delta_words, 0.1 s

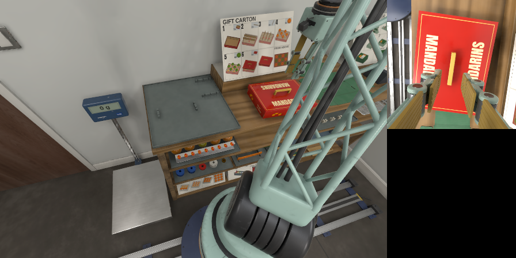R 473 447 694, 0 100 0, -19 0 98, 40. Camera 640, 0 79 61, 100 0 0

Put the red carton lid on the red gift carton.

done
